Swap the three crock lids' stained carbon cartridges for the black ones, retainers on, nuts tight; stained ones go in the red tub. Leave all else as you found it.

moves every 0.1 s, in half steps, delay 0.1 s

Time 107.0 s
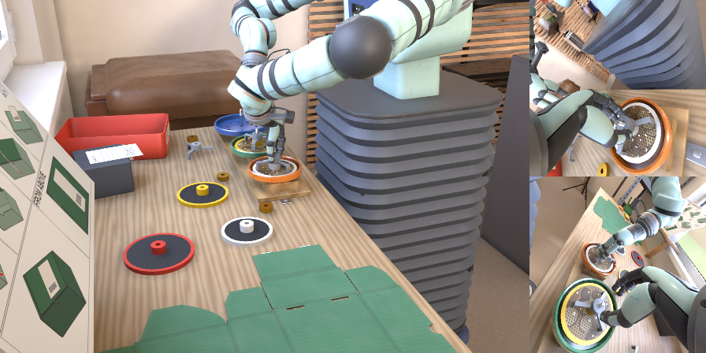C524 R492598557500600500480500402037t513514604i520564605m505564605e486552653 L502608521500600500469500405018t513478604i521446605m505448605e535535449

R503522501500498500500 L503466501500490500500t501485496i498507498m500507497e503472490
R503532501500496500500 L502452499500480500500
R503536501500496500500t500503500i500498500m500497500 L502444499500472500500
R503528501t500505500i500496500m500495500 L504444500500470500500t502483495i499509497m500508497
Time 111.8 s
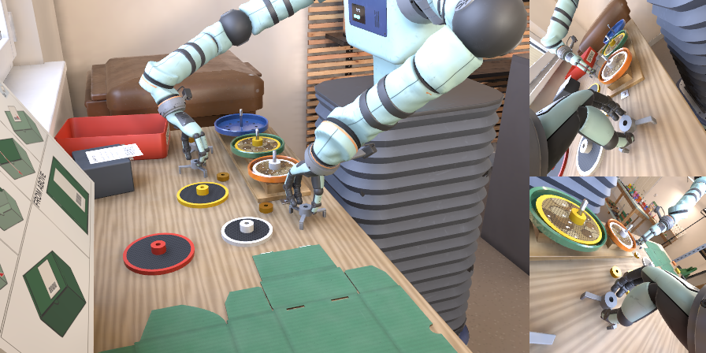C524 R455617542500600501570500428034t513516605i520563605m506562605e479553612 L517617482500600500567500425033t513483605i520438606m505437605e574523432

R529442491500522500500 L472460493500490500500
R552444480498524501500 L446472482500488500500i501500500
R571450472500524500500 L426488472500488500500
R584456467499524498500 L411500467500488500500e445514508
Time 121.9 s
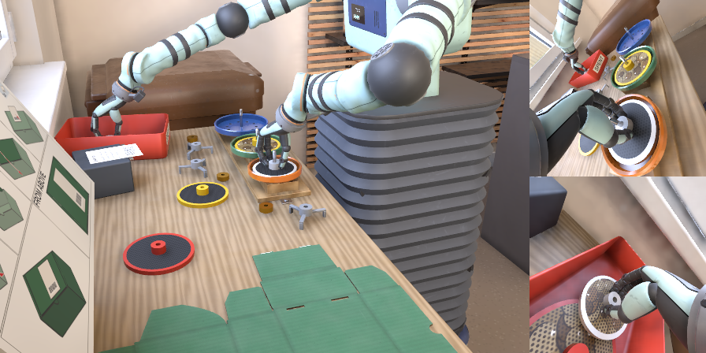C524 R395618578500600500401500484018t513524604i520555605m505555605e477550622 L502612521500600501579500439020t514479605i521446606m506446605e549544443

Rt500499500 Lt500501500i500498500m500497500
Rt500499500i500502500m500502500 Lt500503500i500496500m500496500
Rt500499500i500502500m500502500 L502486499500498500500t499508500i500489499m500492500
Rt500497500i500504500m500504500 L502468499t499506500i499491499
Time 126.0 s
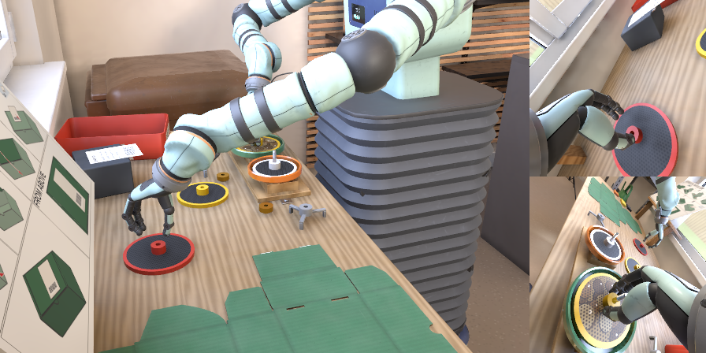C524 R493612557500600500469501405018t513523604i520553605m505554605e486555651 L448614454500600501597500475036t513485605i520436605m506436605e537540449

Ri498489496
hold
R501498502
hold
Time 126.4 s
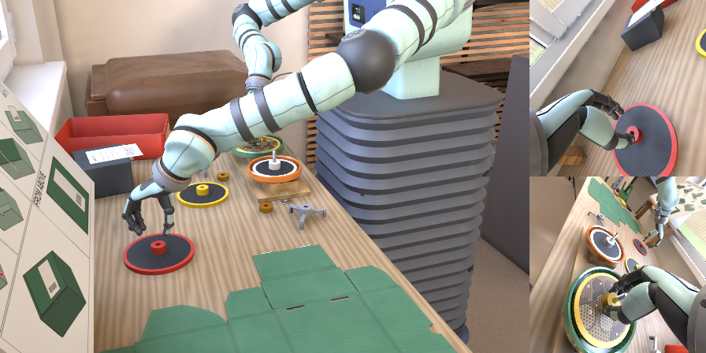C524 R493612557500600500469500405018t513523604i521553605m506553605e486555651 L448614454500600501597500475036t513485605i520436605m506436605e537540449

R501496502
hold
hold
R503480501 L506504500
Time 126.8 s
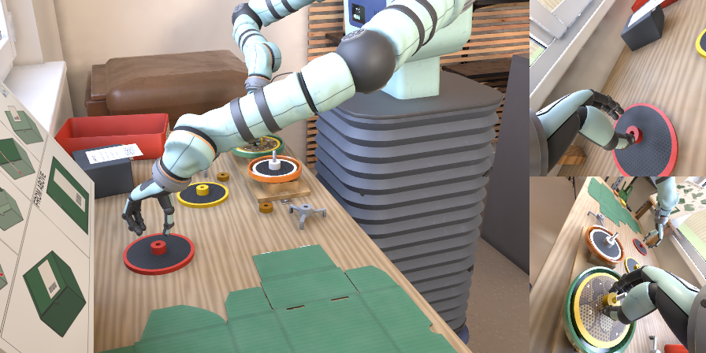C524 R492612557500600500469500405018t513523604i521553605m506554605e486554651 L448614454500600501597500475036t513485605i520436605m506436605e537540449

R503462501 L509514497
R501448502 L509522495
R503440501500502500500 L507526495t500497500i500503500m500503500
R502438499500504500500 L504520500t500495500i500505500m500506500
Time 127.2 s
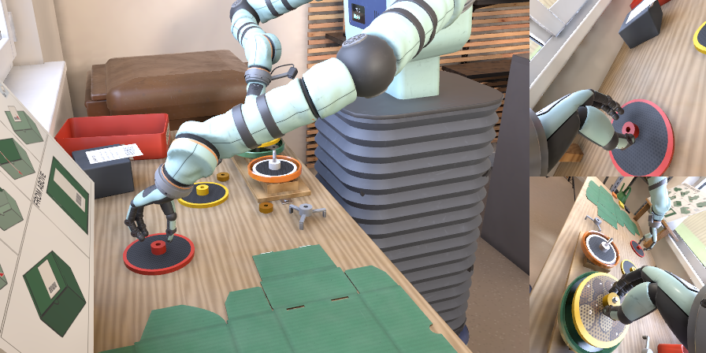C524 R492605557500600500469500405018t513523604i521553605m506553605e484550651 L449618453500600501597500475036t513485605i520436605m506436605e537542450

R498440501 L503512501t500495500i500505500
R481450507500502500500 L503504501t500495500i500505500m500506500
R460460513 Lt500496500i500505500m500506500
R437470521500502500500 Lt500496500i500505500m500506500
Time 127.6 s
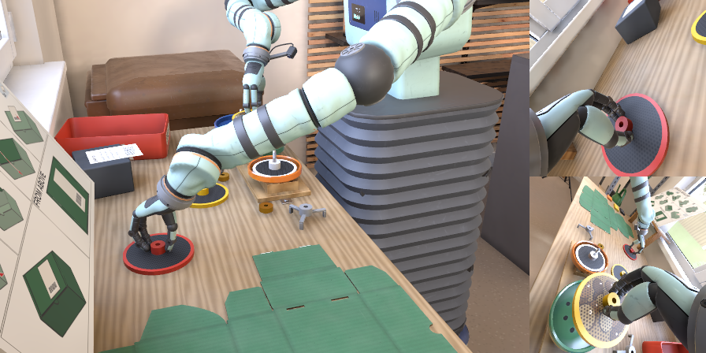C524 R490593558500600500467500406018t513523604i521553605m506553605e481542652 L450621452500600501597500475026t513480605i520442605m506442606e537545451

R414478528 Lt499500500i500506500m500501500
R402484530500502500500 Li500506500
R400490531500504500500 Lt500493498i499502499m500504498
R400494531 Lt502484496i499505498m499508497
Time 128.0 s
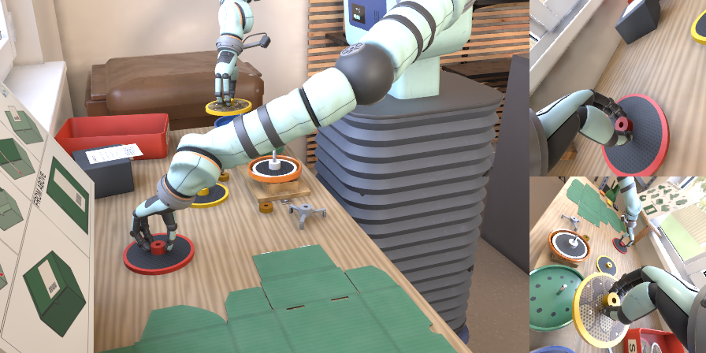C524 R473588563500600501465501406018t513523604i521553605m506553605e482532658 L450621453500600501597500475022t513480605i521446606m506445606e537545451

R400500531501502502500 L503494501t502481495i498505498m499509497
R400502531501504502500 L503480501t502483495i499506498
R400506531 L504462505498504501500i499507498
R400510531499502503500 L506448521500508500500t501485496
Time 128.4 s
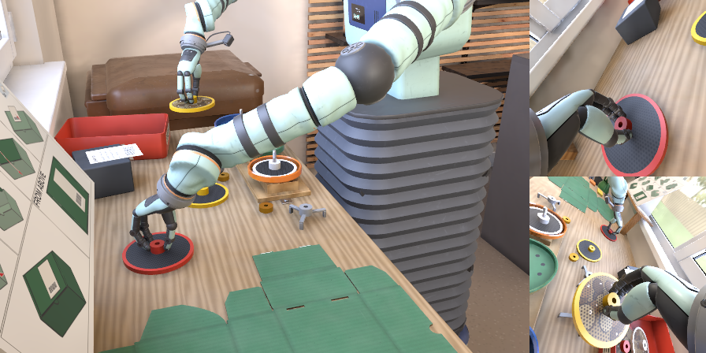C524 R452588569501600501464501407018t513523604i521553605m506553605e482529659 L450621453500600500597500475019t513478604i520446605m505446606e538544450

R402512530499502503500 L511440541500510500500t501484495i499508497m500510496e506454481
R406518529501502502500 L517440564500512500500t501482494i498509497m500511495e504446482
R412522528501504502500 L521444584502514499500t501480493i498509497m500512495e504450488
R427526523 L522450594502514499500t501479493i498509497e496456495
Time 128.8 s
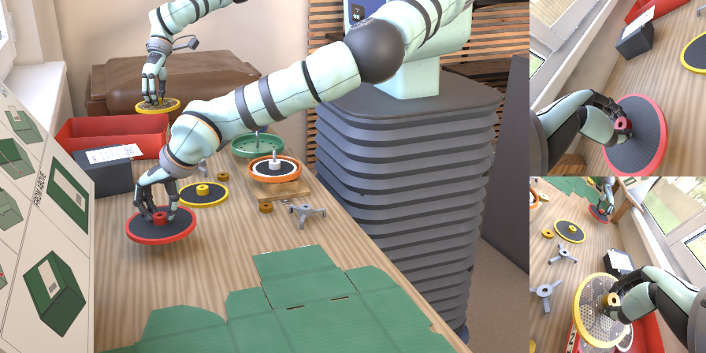C524 R427592576501600500462500408018t513523604i521553605m506553605e479533654 L451608461500600500595500468018t513477604i520447605m505446606e540534446

R446530516501502502500 L524456598500512500500
R469528509 L524462600500512500500
R487522505t503522493m499490496 L525466602502514499500
R499512503 L526468604502514499500
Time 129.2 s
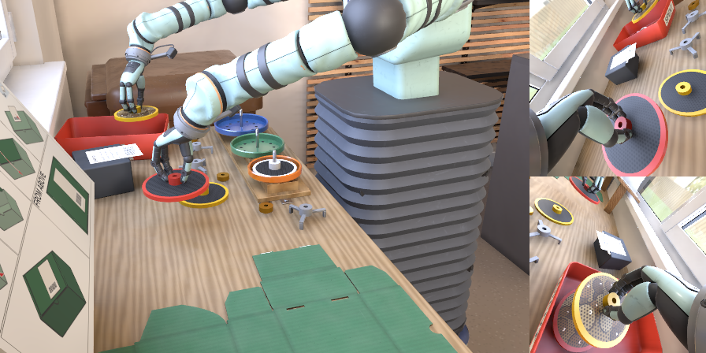C524 R413598580500600500460500408018t513523604i521553605m506553605e477538646 L456599482499600499591500459018t513477604i520447605m505446606e538525445

L526470604500512500500
L525474602500512500500
L525476602502514499500
R502496499 L525476602502512499500
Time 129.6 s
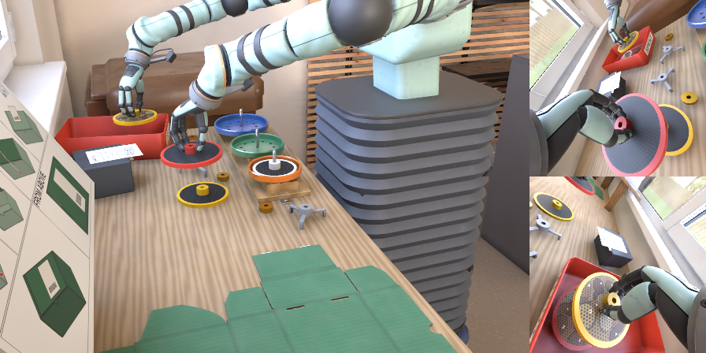C524 R413600580500600500460500408018t513523604i521553605m505554605e477540645 L461593505499600500587500450018t513477604i520447605m505446606e534522448

L525478602500512500500
L525480602500514500500
L525482602502512499500e456498548
L525484602502512499500i499507498m499513494
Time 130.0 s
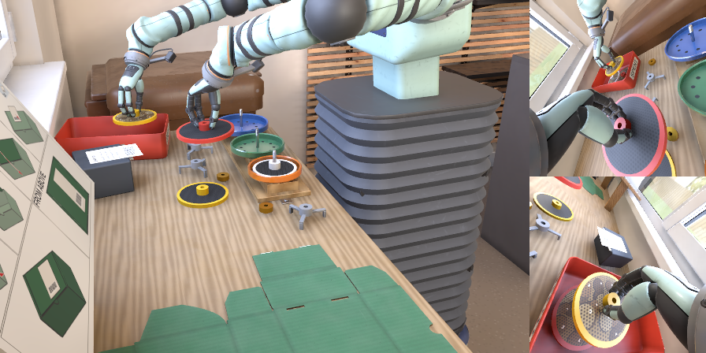C524 R413600580500600500460500408018t513523604i521553605m505554605e477540645 L465590525500600500582500443017t513477604i520448605m505446606e525523456

L525486602500514500500
Ri497488496 L525486602500512500500
L525488602500512500500
L525492602500512500500
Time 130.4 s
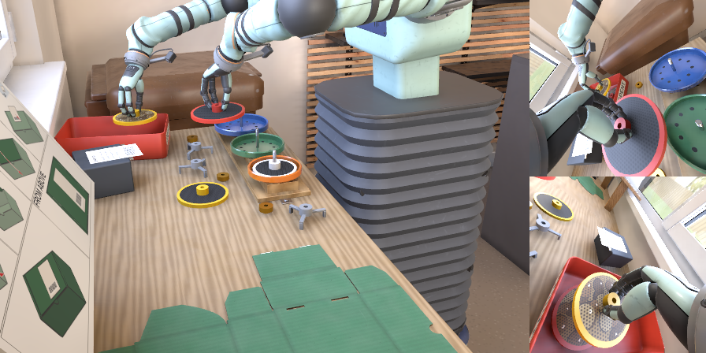C524 R413600580500600500460500408018t513523604i521553605m505554605e477540645 L471587551500600500576500435017t513477604i520449605m505446606e516523469

L525496602502512499500
L524498600503512501500
L524502600501514502500
L525510595501514502500
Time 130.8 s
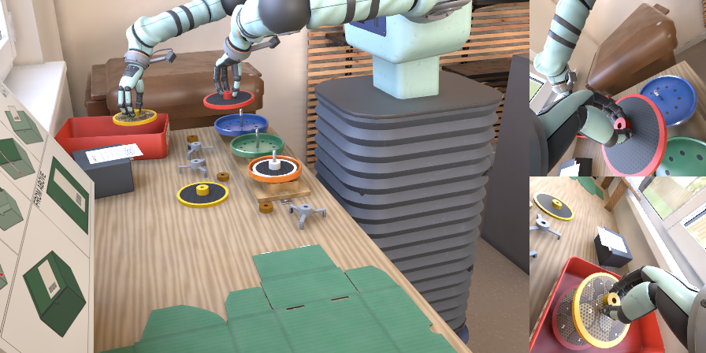C524 R413600581500600500460500408018t514523604i520553605m505554605e477540645 L476586574500600500569500428017t513477604i520449605m505446606e508525486

L524518587503512501500
L518530566502512499500
L512536543500512500500t500479493
L507532519501508502500
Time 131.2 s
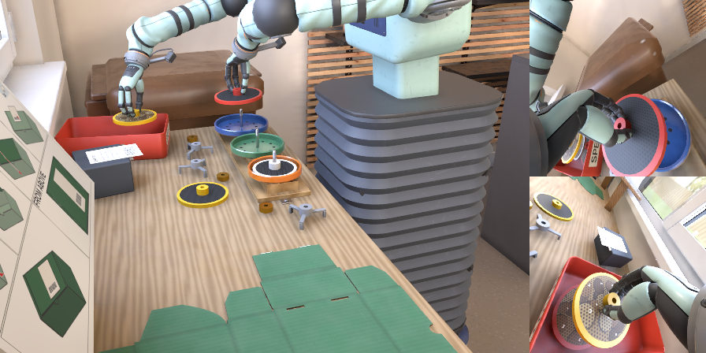C524 R413600581500600500460500408018t514523604i520553605m505554605e477540645 L480591593501600500561499421017t513477604i520449605m505446606e506530503

L505524502
L503512497
hold
hold
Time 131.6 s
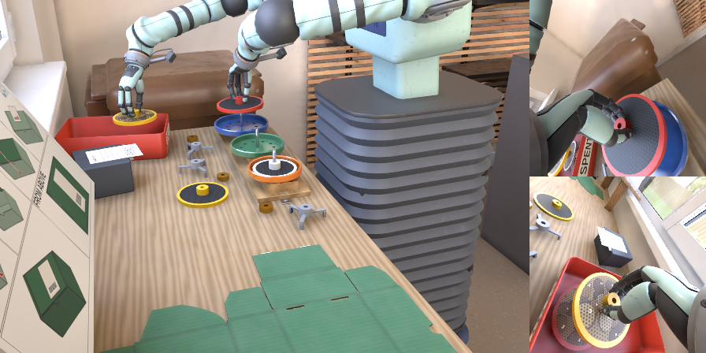C524 R413600580500600500460500408018t514523604i520553605m505554605e477540645 L481597596500600500559500419017t513477604i520449605m505446606e507534506

Rt501521492i498488496
hold
hold
L500498496
R505494496
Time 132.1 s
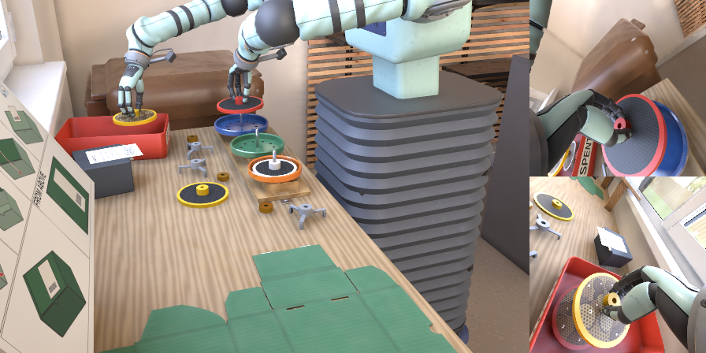C524 R413600581500600500460500408018t513523604i520553605m505554605e477540645 L481597596500600500559500419017t513477604i520449605m505446606e507534506

L503496497
hold
Lt499480493
hold
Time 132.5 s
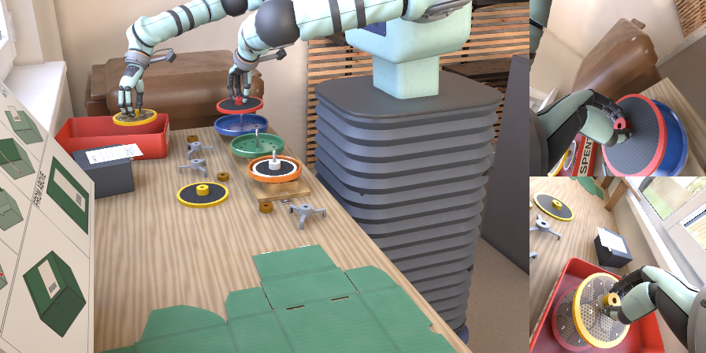C524 R413600580500600500460500408018t513523604i520554605m505554605e477539645 L481598595500600500559500419017t513477604i520449605m505446606e507534506

L503498501
L503500503
L505504502
L504506500
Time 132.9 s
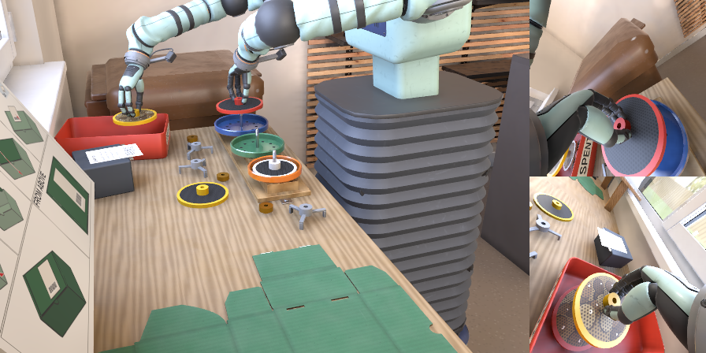C524 R413600580500600500460500408018t513523604i520554605m505554605e477539645 L481598596500600500559500419017t512477604i520449605m505445606e507535506

L504506500
L504506499
L504508499
hold
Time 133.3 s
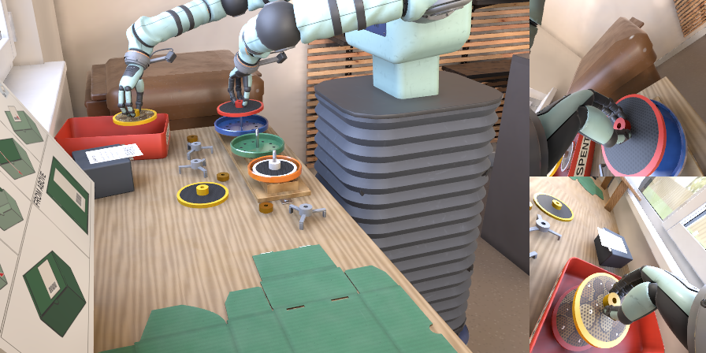C524 R413600580500600500460500408018t513523604i520554605m505554605e477539645 L481600596500600500559500419017t512477604i520449605m505445606e507536507

L502500499
hold
hold
L501508497
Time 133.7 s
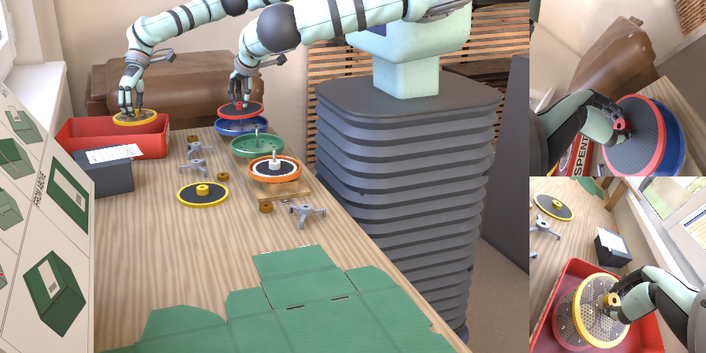C524 R413600580500600500460500408018t513523604i520554605m505554605e477539645 L481601596500600500559500419017t512477604i520449605m505445606e507537507

L501522497t501480493i499506498m500514493e502512506
L504534499e505518507
R502500499 L501540497
R502514499 L502530499
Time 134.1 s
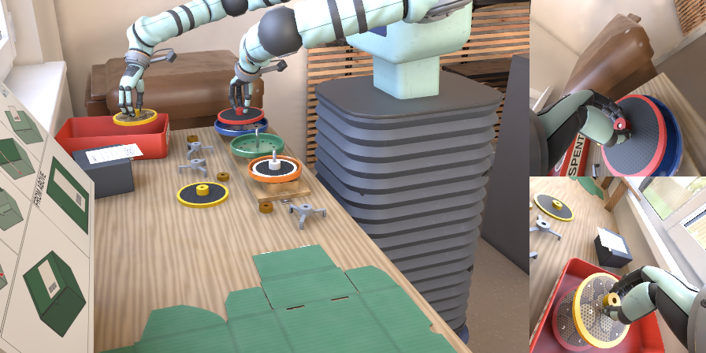C524 R413600580500600500460500408018t513523604i520554605m505554605e477540645 L481606596500600500559500419017t512477604i520449605m505446605e508540508

R504530499 L502520499t501484496i499504499m500511496
R502544499 L501510497t500494499i500501500m500504499
R502552499 L501502497t500501500i500499500m500499500
R504542500 Li500499500m499499500
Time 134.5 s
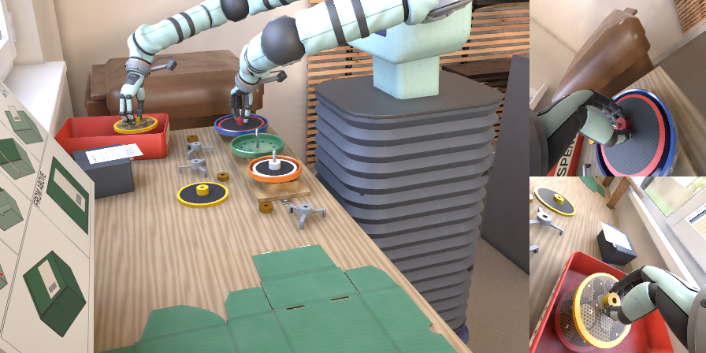C524 R413607580500600500460500408018t513523604i520554605m505554605e478544643 L481612596500600500559500419018t512478605i520449605m506445606e509544509

R504528500t501516495i498491497m500492497 Lt500501500i500498500m500498500
R504512499t500505499i499497499m500497499 Lt500502500i500498500m500498500
R504502499t500499500i500501500m500501500 L504494499t500505500i500493500m500494500
Rt500499500 L504482499t500507500i499490500m500493500
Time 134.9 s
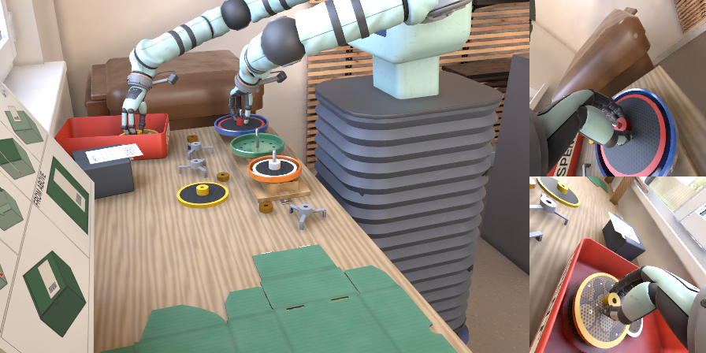C524 R413615580500600500460500408019t513522604i519554605m505554606e479548640 L481612596500600500559500419022t513480605i521447605m506443606e509544509

Rt500499500i500502500m500502500 L502466499t500505500
R502496499t500498500i500502500m500502500 L502452499t500502500
R502494499i500503500m500503500 L504444499
R504480499500496500500t500493500i500508500m500509500 L504442499
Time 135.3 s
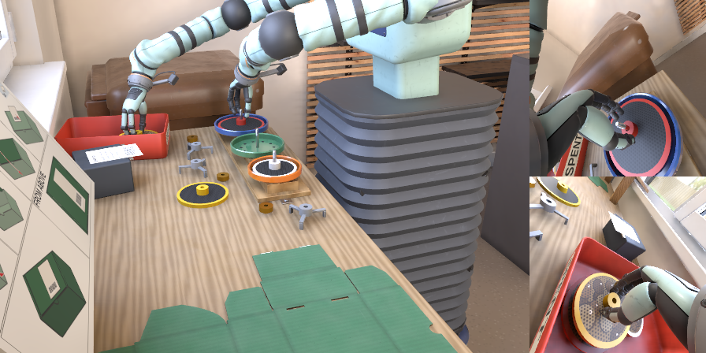C524 R413615580500600500460500408023t513520604i520556605m505556606e479548640 L481606596500600500559500419036t512485605i520437605m506437606e508540507

R504466499500490500500t500494500 L502448493500502500500
R506452498500478500500t500496500m500506500 L499458475
R511442496500466500500 L493468452
R529446491500464500500e493476503 L488480428
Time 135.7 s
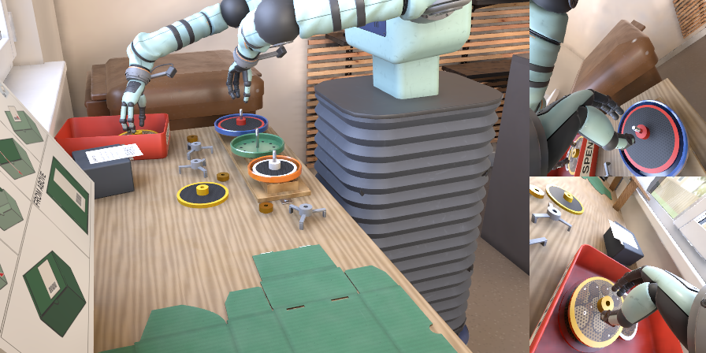C524 R413609580500600500468500405037t512515604i520563605m505564606e478546641 L481595594500600500558500419036t512485605i520437605m506436606e506532504

R550452486500464500500 L484490410
R572466482502462499500 L483498404
R590484477501462497500 L483504402
R596500477499464498500 L483506402e524486427
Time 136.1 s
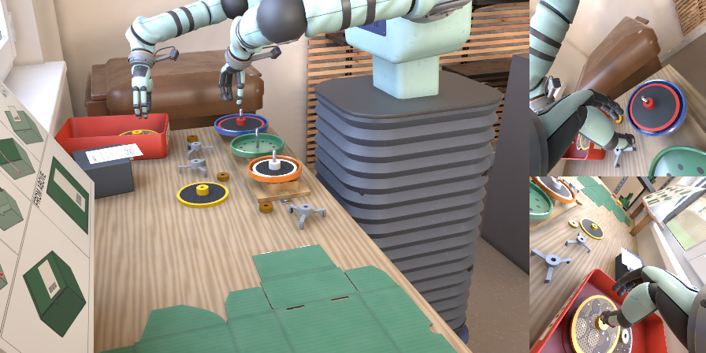C524 R423599578499600500497500400037t512514604i520564605m505565606e478541645 L477593575500600500558500419036t512485605i520437605m506436606e509529487

R596510477499464498500 L481510403
R590522477499462498500 L481514403
R582532478499462498500 L482516400
R562536483499462498500 L483518402
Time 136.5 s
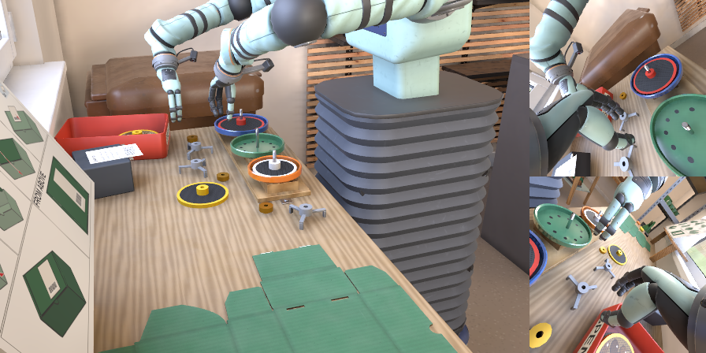C524 R443602573499600500525500403037t512514604i520564605m505565606e481544649 L472596553500600500558500419036t512485605i520437605m506436606e515527471

R541538489502464499500 L481522404
R521532494502476499500 L481524404
R508522499500484500500 L482526406
R503510501500474500500 L484530412
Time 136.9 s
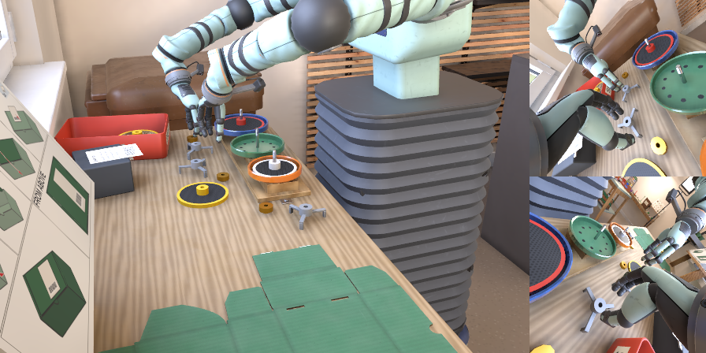C524 R452610570500600501548500412037t512514604i520564605m505565606e481549646 L468601532500600500558500419036t512485605i520437605m506436606e523528460

R502500499500456500500 L484534418
R502496499500440500500 L487534432
R502496499500432500500 L493532452
R502496499500428500500 L495528470
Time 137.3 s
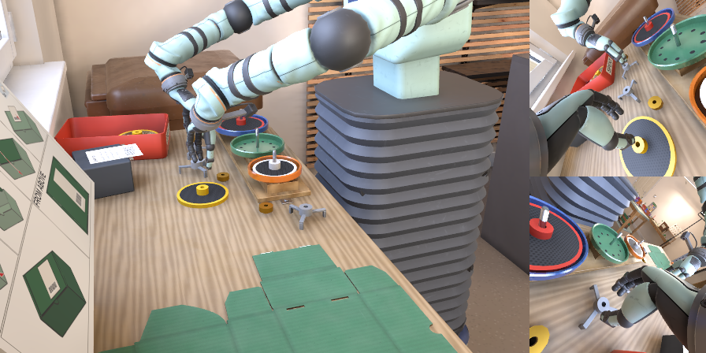C524 R453612570500600500573500432037t512514604i520564605m505565606e479550637 L464609514500600501558500419036t512485605i520437605m506436606e529534454

R503496501502426499500 L500520487
R503496501503426501500e487484426 L503508497
R503496501501428502500 L503500501
R503496501500436500500
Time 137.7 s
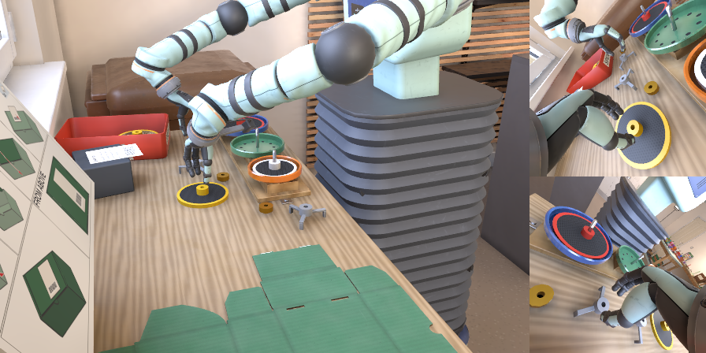C524 R453612570500600500598500482037t512514604i520564605m505565606e476548622 L463614509500600500558500419036t512485605i520437605m506436606e531538454

R502496499500448500500
R502496499501470502500
R503496501
hold
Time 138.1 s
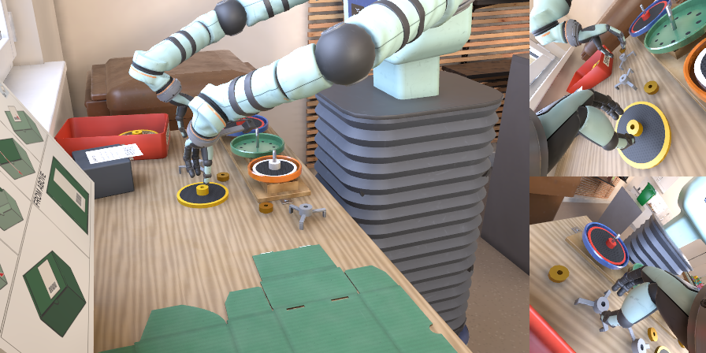C524 R452612570500600500598500520037t512514604i520564605m505565606e476547614 L463614509500600500558500419036t512485605i520437605m506436606e530538454

hold
hold
hold
R503498503
L501496504
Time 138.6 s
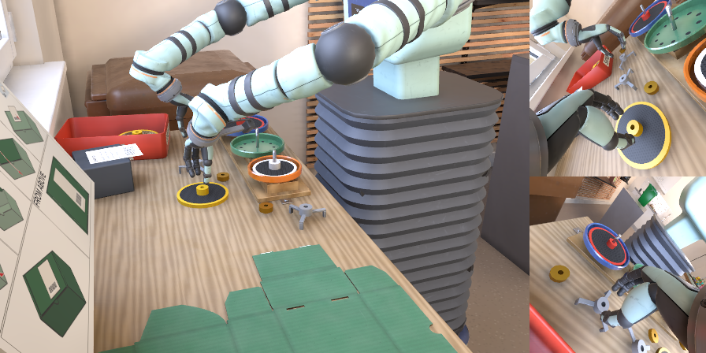C524 R453612570500600500598500521037t512514604i520564605m505565606e476547614 L463614509500600500558500419036t512485605i520437605m506436606e530538454

R501498504
hold
hold
hold
R504504500 L503506501
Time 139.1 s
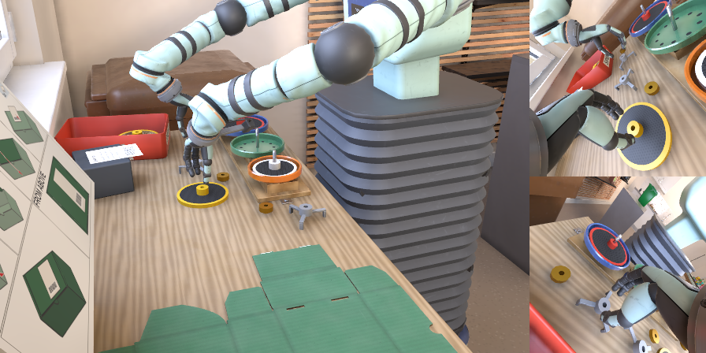C524 R453612570500600500598500521037t512514604i520564605m505565606e476547614 L463614510500600500558500419036t512485605i520437605m506436606e530538454

R504514499500504500500 L503516503
R502522499500508500500 L503524503
R502524499500510500500t500503500i500497500m501496499 L504526500t500496500i500502501m500504500
R504518500500508500500t500505500i500495500m501494499 L504520500t500493500i500504501m500506500
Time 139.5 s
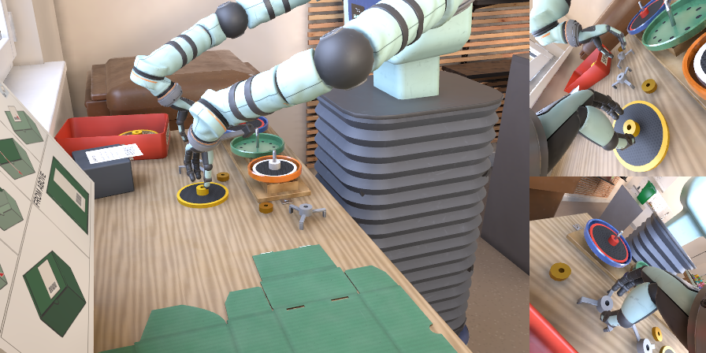C524 R453616570500600500598500518037t512514604i520564605m505565606e477549613 L463618510500600500558500419036t512485605i520437605m506436606e530541455

R503510501t500505500 L503514501i500505500
R503504501t500504500i500495500m500495500 Lt500494500i500507500m500506500
Rt500504500i500495500m500496500 Lt500495500i500507500m500506500
Ri500495500m500496500 Lt500495500i500506500m500506500
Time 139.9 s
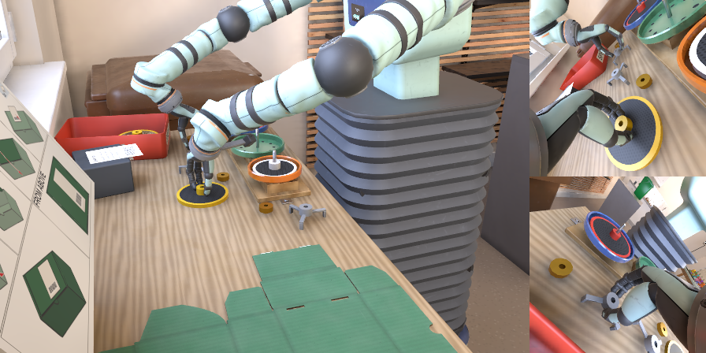C524 R453619570501600500599499514028t513519604i520559605m506559605e478551612 L463622510500600500558500419026t512479605i520441606m506442606e530544456

Rt500504500i500495500m500495500 Lt500497499i500503499m500503499
Rt500499500 Lt501488496i499506498m499505497
Ri501500500m500495500 Lt502479493i499509497m499508496
Rt501508498i500496499m499498499 Lt502477492i499510497m499509496
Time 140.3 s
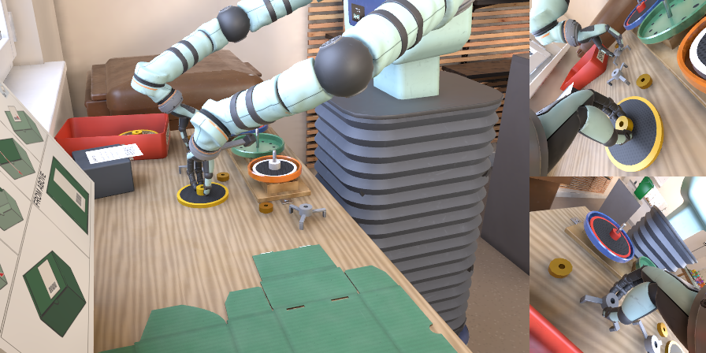C524 R453619570500600500599500514022t512520605i520555606m506554605e478551612 L463621510500600500558500419020t512478605i520445606m505445606e530544456

R501494502t502518496i499493498m499495498 L503494501i498512496m500510496
R503478503t502525492i498490496m499493496 L503482501t502482494i498510497m500509497
R503460503t502522493i498489496m500492496 L503466503t501485495i498509497m500508497e494474496
R503446503500496500500t502521493i498487496m500490496 L510450515
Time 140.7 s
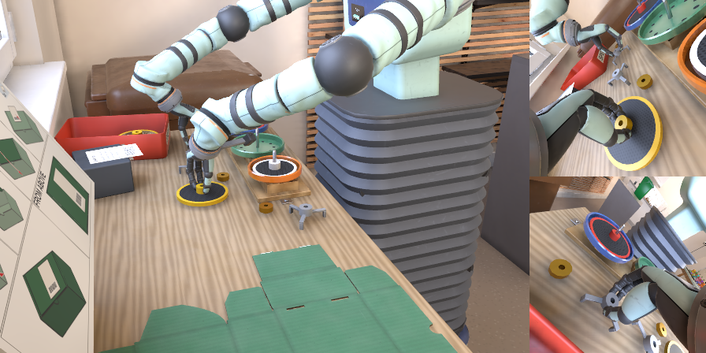C524 R453617570500600500599500514019t513523604i520554606m505553605e477550613 L463620510500600500558500419018t513476604i520445606m505446605e530543456

R509434507500494500500t502517495i499488497m500492497 L519440529
R525426521500494500500t502516495i499490497m500493497 L533440548t501484495
R543424540500494500500t502518494i498489496m500492497 L541442564t502481494i499510497m500509496
R559430555499494498500t502520493i498488496 L546446572t502479493i499511497m500510496
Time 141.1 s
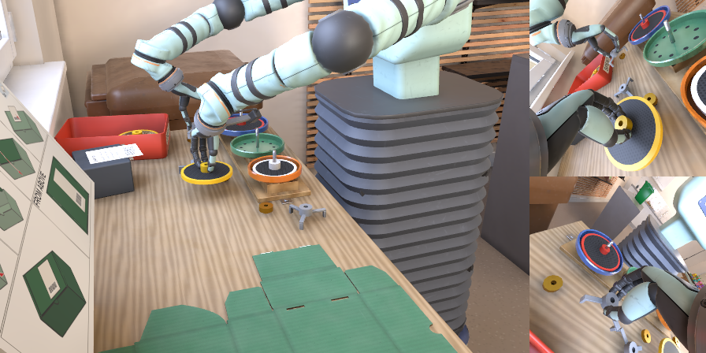C524 R455604572499600500598501518018t512523604i521554606m505553605e474543621 L467609516500600500558500419018t513477604i520445605m505446605e529532454

R569442564499494498500t502522493m499491496 L550452577t502478493
R573456569501494497500i498488496 L552458581
R572470567501496497500t503521493 L552464581
R564488557501496497500 L553470579
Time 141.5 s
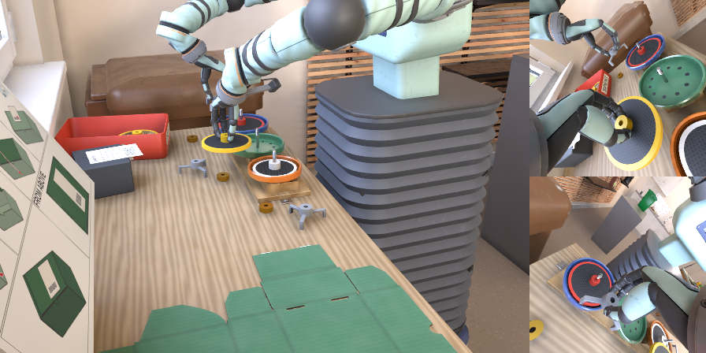C524 R467592583498600500598502522018t512523604i521554605m505553605e475535642 L476599530499600500558500418018t513476604i521445606m505446605e526525456

R554504546500494496500 L552474577i497512496
R532522529500494496500 L546482571
R515536511501494497500 L539490560
R507536502t503515496i498490497m500494498 L531502544
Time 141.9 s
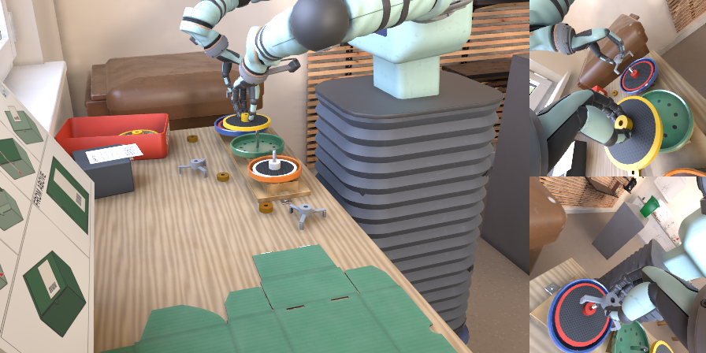C524 R480592596500600500596500526018t512523604i521554605m505553605e480535653 L488593550500600500558500419018t513476604i520445606m505446605e520528463

R504526500 L521512528502500499500
R502512499 L511516513
L505518502
L504510500
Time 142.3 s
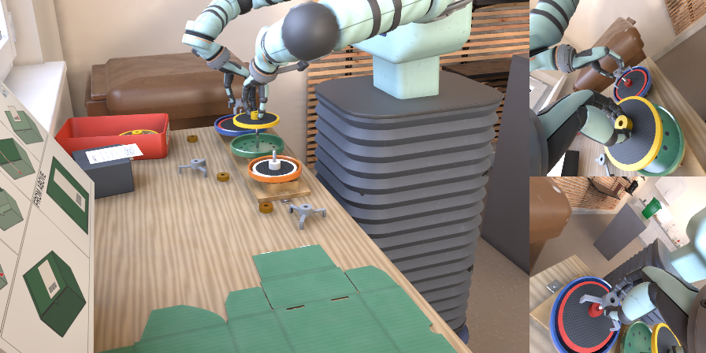C524 R480599596501600500596499528018t513523604i520554605m505553605e481539653 L492596557500600500558500419018t513476604i520445606m505446605e518533467

hold
L501498497
hold
hold
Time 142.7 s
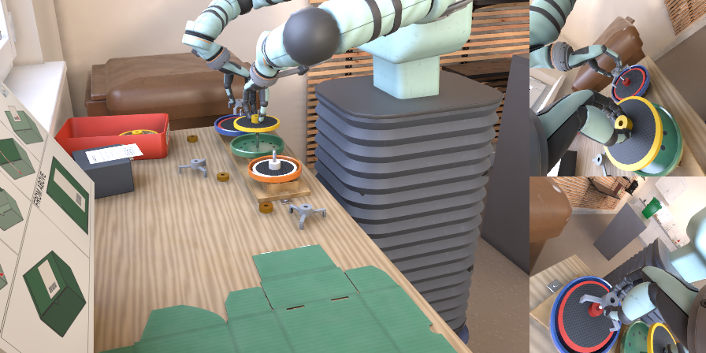C524 R480599596501600500596499528018t513523604i520554605m505553605e481539653 L492598557500600500558500419018t513476604i520445606m505446605e518534467

hold
hold
R501496497 L503498497
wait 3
R504498499 L503498501
